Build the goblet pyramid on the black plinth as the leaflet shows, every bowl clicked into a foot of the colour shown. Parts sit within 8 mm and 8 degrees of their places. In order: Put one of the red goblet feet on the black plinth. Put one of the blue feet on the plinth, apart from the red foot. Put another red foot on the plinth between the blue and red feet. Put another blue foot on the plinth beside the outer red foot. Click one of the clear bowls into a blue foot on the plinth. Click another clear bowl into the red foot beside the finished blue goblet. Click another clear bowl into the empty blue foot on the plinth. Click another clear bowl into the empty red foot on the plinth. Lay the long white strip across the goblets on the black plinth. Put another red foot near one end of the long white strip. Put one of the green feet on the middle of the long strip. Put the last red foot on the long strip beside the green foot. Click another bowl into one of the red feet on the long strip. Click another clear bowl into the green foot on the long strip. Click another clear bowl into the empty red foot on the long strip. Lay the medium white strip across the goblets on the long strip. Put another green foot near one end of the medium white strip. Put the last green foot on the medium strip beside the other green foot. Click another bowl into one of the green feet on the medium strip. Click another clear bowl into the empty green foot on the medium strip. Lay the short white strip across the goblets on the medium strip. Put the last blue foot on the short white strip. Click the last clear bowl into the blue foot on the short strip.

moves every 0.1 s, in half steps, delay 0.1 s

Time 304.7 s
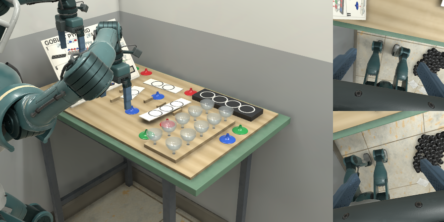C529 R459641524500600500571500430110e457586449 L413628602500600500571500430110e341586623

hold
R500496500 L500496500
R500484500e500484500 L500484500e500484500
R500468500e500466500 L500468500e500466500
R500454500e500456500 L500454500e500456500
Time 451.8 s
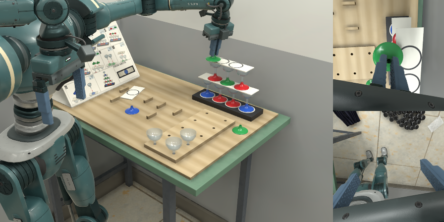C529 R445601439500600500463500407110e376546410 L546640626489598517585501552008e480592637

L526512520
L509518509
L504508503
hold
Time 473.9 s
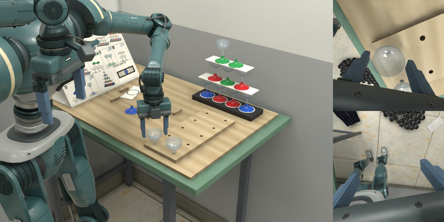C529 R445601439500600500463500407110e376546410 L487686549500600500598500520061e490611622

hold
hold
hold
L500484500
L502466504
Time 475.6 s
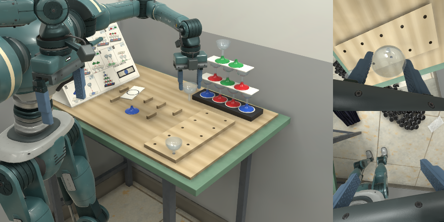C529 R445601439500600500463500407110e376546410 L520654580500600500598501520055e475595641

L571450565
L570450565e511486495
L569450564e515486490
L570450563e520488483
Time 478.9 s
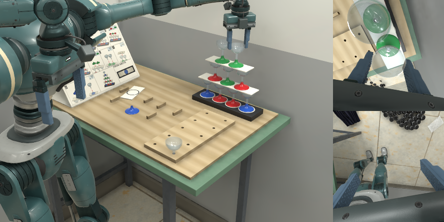C529 R445601439500600500463500407110e376546410 L566633620500600500598500520055e492589624

L501522502
L502528504
L503530505
L503526505
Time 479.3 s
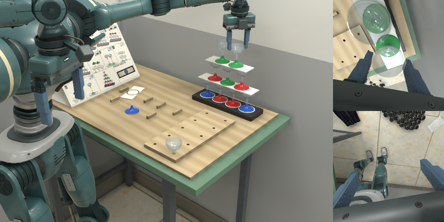C529 R445601438500600500463500407110e376546410 L566634620501600500598499520055e492589624

L502518504
L502508504
L499500503
L498494501
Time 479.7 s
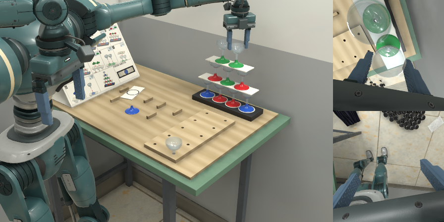C529 R445601439500600500463500407110e376547410 L566634620500600500598500520055e492589624

L498492501
hold
hold
hold
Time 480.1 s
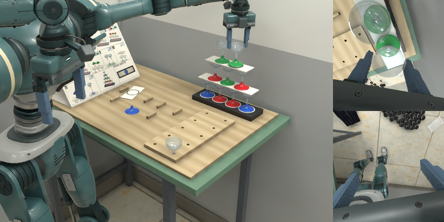C529 R445601439500600500463500407110e376547410 L566632620500600500598500520055e492589624

L502504499
L502508499
L502508499
L501506502500500500519
hold
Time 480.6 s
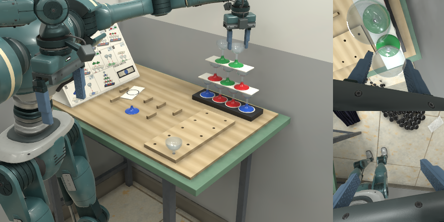C529 R445601439500600500463500407110e376546410 L566633620500600500598500520055e492589624

hold
hold
hold
hold
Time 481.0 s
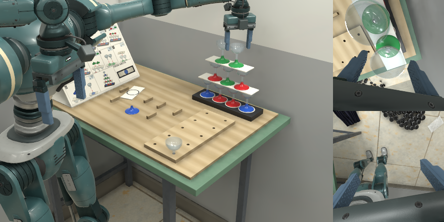C529 R445601439500600500463500407110e376546410 L566634620500600500598500520074e492589624

L500484500
L498462501500500500506
L483436506500504500500
L463424516500510500500
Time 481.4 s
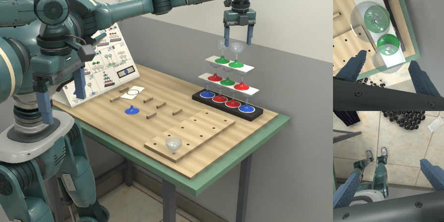C529 R445601439500600500463500407110e376546410 L566629621500600500598500520080e492588624

L436446533500512500500
L412478547500514500500
L399502554498514501500
L399514552498514501500
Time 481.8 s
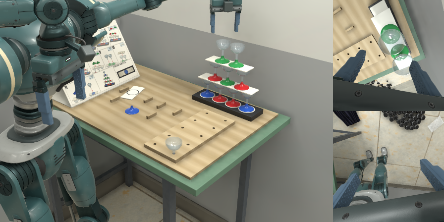C529 R445601439500600500463500407110e376546410 L551619628501600501599499510080e482586635

L401526548500514500500
L403538548499514503500
L409552547499514503500
L415564544498514501500
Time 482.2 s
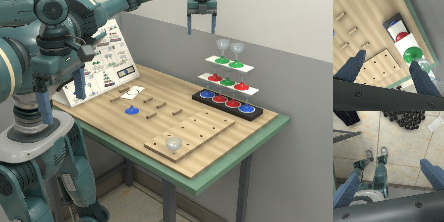C529 R445601439500600500463500407110e376546410 L530625639500600500600500500080e461591649

L418570542498514501500
Re500498500 L422572540500512500500e409512520
L422572540501512502500e416510512
L422574540500514500500e413510506
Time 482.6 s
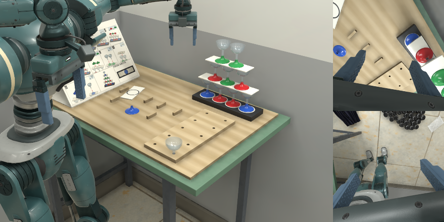C529 R445601439500600500463500407110e376546410 L513640648501600500600499490080e440593655

L422574540500514500500e420510501
L423572539498514501500
L423572539498514501500
L422574540500514500500
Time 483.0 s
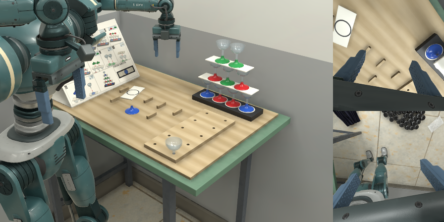C529 R445601439500600500463500407110e376546410 L496656657500600500598500479080e423595656

L422572540500512500500e433508487
L423572539500512500500e444514486
L423572539500514500500e450514485
L423572539500514500500e454510485
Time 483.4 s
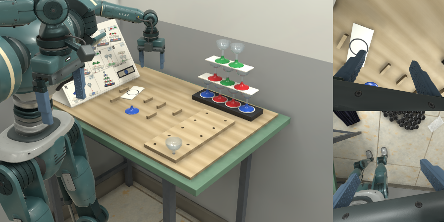C529 R445601439500600500463500407110e376546410 L479672665500600500595500470080e409597653

L425572538502512499500e461512486
L432570535503512501500e475506490
L459558521500510500500e497496499
L484544508e512494505
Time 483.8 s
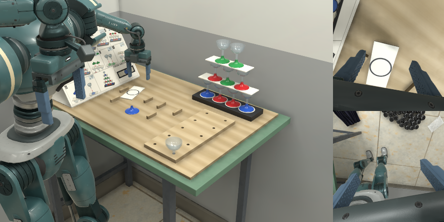C529 R445601439500600500463500407110e376546410 L464687673500600500592500461080e401599651

L496524502e508502503
hold
L500500500
hold
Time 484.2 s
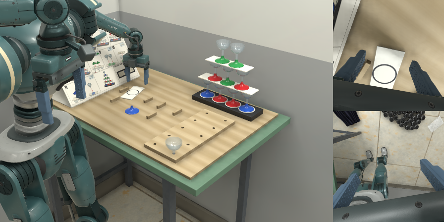C529 R445601439500600500463500407110e376546410 L463691674500600500592500460080e402598651

hold
hold
L502498499
hold
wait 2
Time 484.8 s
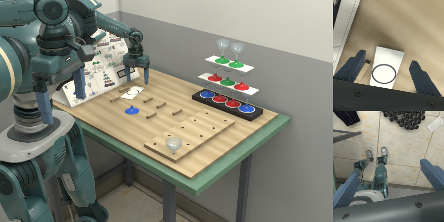C529 R445601439500600500463500407110e376546410 L464691673500600500592500460080e402598651

L503512501500500500490
L506522499
L506526499
L502526499
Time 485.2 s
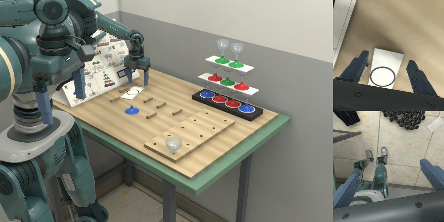C529 R445601439500600500463500407110e376546410 L464694673500600500592500460070e404599651

L498522501
L500514500
L500508500
L500504500
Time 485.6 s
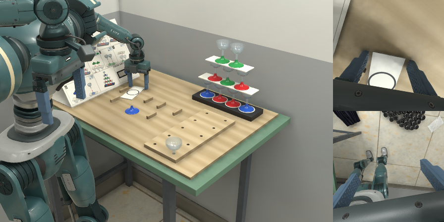C529 R445601439500600500463500407110e376546410 L464698673500600500592500460070e405601652

L500502500
hold
hold
L500500500500502500476
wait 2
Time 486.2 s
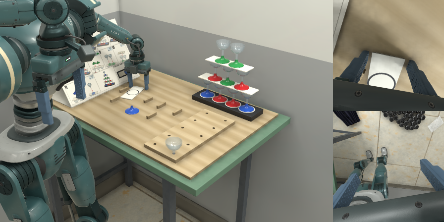C529 R445601439500600500463500407110e376546410 L465698673500600500591500459070e406601652

hold
hold
hold
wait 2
L498484501
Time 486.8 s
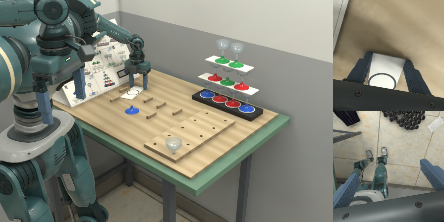C529 R445601439500600500463500407110e376546410 L465698673500600500591500459057e406601652

L498462501501498502500e482486496
L502432499500488500500e474476493
L505406497500478500500e471464492
L511394495500472500500e479458495
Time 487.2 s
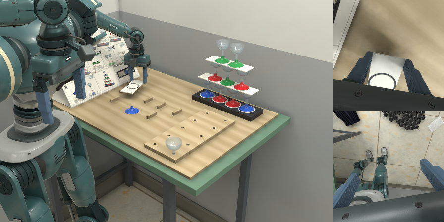C529 R445601439500600500463500407110e376546410 L465688673501600500594500465057e403599651

L520392492498470501500e488462499
L531394486498470501500e502468499
L542398481498470501500e513472504
L553406477500470500500e530478510
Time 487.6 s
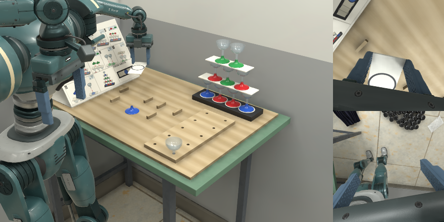C529 R445601439500600500463500407110e376546410 L470665671500600500599500486057e400590650

L564412472500470500500e543482514
L573420467500470500500e556486516
L579428466500470500500e567488517
L585438463500470500500e574496516
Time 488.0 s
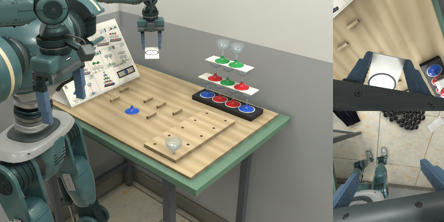C529 R445601439500600500463500407110e376546410 L484647665500600501600500508057e407586653

L590444461499470498500
L592448460499470498500
L592450460500470500500
L592452460500470500500
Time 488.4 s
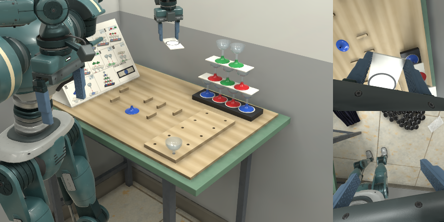C529 R445601439500600500463500407110e376546410 L503634657500600500595500530057e425585656

L593452459500470500500
L593452459500470500500
L593454459500470500500
L595464458502470499500
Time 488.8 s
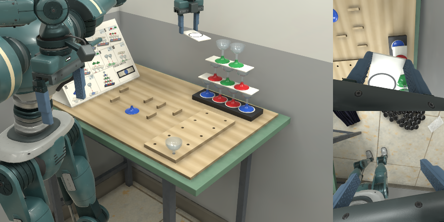C529 R445601439500600500463500407110e376546410 L523624648500600500586500551057e447587654

L597474457501472497500
L599488456501472497500e604514444
Re501496497 L592500460500472500500e591506440
L561518475502480499500
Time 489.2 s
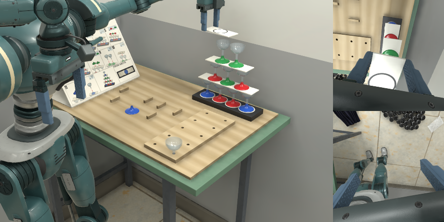C529 R445601439500600500463500407110e376546410 L544620638500600500573500568057e471592644

L527528491501490497500
L507520501
hold
L500502500
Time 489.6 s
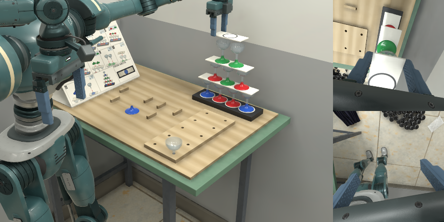C529 R445601439500600500463500407110e376546410 L549624636500600500568500574057e478593639

hold
L500502500
L499512498
L503526496
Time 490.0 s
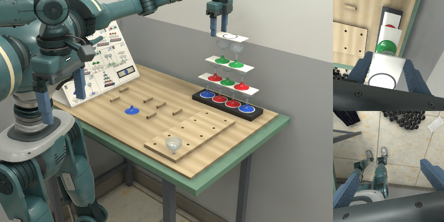C529 R445601439500600500463500407110e376546410 L549624636500600500568500574057e478593639

L503526496
L502520499
L500510500
L498506501500500500519
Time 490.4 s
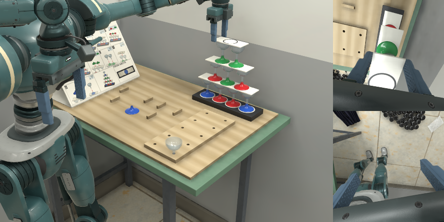C529 R445601439500600500463500407110e376546410 L550629635500600500568500573057e477594639

L498504501
L500502500
hold
hold
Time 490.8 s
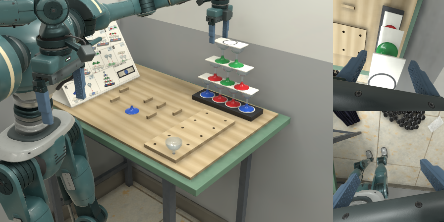C529 R445601439500600500463500407110e376546410 L550630635500600500568500573076e477594640

hold
L500484500
L495470498500502500460
L465468493499510498460
L434474489498518496463
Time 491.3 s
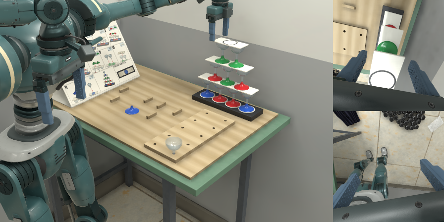C529 R445601439500600500463500407110e376546410 L549627635500600500568500573071e477593639

L410492486496522497500
L401512481495524498500e401480553
L402536480495526498500e397478544
L409554481495526498500e402478532
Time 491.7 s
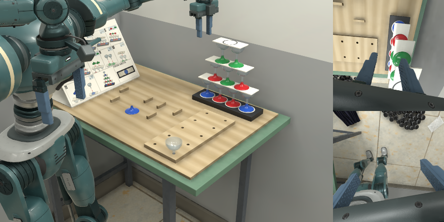C529 R445601439500600500463500407110e376546410 L532625632503600498578499562035e460590650

L414564481493526499500e406476523
L417570482493526499500
L417570482493526499500
L418570484495524498500
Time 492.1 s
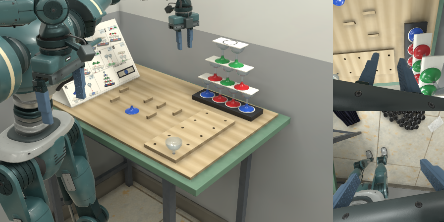C529 R445601439500600500463500407110e376546410 L514638628504600494589499546034e440585655

L419570483495524498500
L419570483493526499500e434488498
L419568483493526499500e444494495
L420568485495524498500
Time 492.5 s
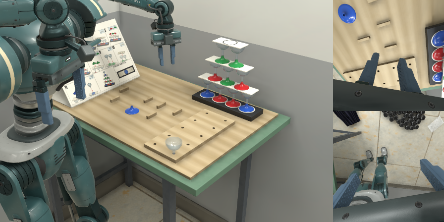C529 R445601439500600500463500407110e376546410 L496653625504599489596500528034e425581655

L420568485495524498500
L418568484494524501500
L419568483494526501500
L420568485494526501500e475498495
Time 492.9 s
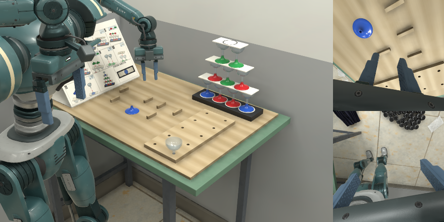C529 R445601439500600500463500407110e376546410 L479667621502599484599500510034e415578654

L425568485496524500500
L433566487496522500500
L458556492496516502500
L486540498498508501500
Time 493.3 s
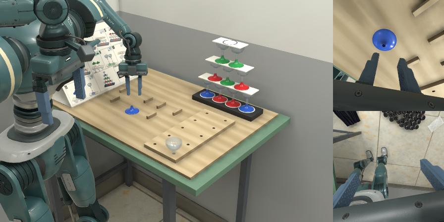C529 R445601439500600500463500407110e376546410 L463682618499598480600500492034e413578653

L497522499
hold
hold
hold
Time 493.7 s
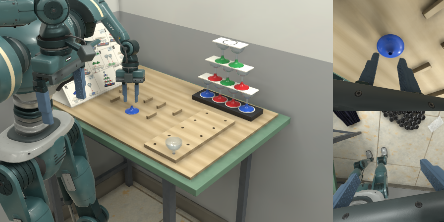C529 R445601439500600500463500407110e376546410 L460688618498598479599500488034e416580654

L504512500500500500496
L505524502e518518504
L504530500e519518506
L502526499500500500477e518516504
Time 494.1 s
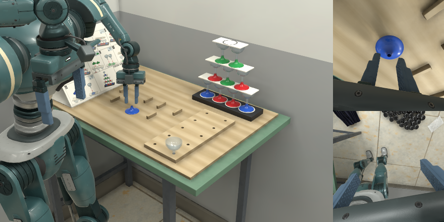C529 R445601439500600500463500407110e376546410 L461690618498598479599500488030e418581655

L500516500
L500508500
L500502500
hold
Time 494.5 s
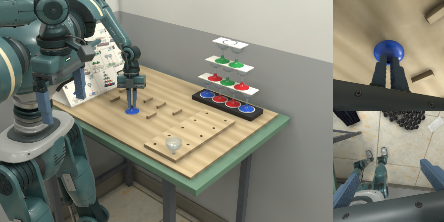C529 R445601439500600500463500407110e376546410 L461694618498598479599500488009e421583655

hold
L500486500500500500497
L503466501500498500500
L521442502500494500500
L545426504500490500500e472486494
